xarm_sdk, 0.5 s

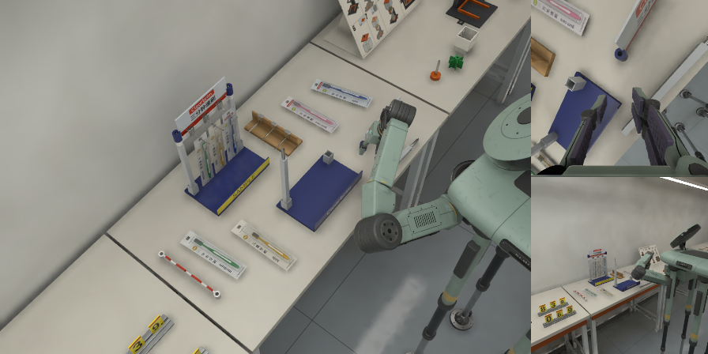R 555 59 103, 29 7 -95, -70 -67 -26, 40. Base. Camera -145 944 1611, 47 -31 -83, -63 -77 -6
arm.set_servo_cartesian([555.1, 59.4, 102.9, -164.8, -8.4, -48.4])
arm.set_gripper_position(285)
base.move(0.0, 0.0, 0.0)

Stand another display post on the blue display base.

arm.set_servo_cartesian([522.2, 13.1, 96.0, -174.6, 14.1, -71.2])
